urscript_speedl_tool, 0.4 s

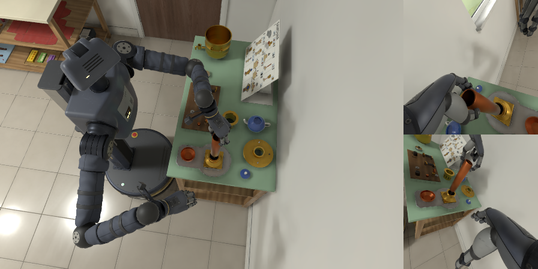R -82 1046 161, 0 100 0, 85 0 52, 96, tips 15 -12 123, 21 106 124, 4 106 125, -13 107 122, -28 104 102. L 82 1023 432, 0 100 1, -70 0 72, 38, tips 15 -21 124, 23 -74 125, 7 -73 125, -10 -42 56, -22 -42 51. Base. Camera 1313, 1 92 40, 100 -1 0

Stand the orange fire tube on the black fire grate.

speedl(in_tool([0.000, 0.000, 0.000, 0.00, 0.00, 0.00]), a=5) # right
rq_move(0) # right
set_thumb([0.000, 0.000, 0.000]) # right
set_index([0.000, 0.000, 0.000]) # right
set_middle([0.000, 0.000, 0.000]) # right
set_ring([0.000, 0.000, 0.000]) # right
set_little([0.000, 0.000, 0.000]) # right
speedl(in_tool([0.010, -0.007, 0.007, 0.00, 0.00, 0.01]), a=5) # left
rq_move(194) # left
set_thumb([0.000, 0.000, 0.000]) # left
set_index([0.000, 0.000, 0.000]) # left
set_middle([0.000, 0.000, 0.000]) # left
set_ring([0.000, 0.000, 0.000]) # left
set_little([0.000, 0.000, 0.000]) # left
set_base([0.000, 0.000, 0.000])
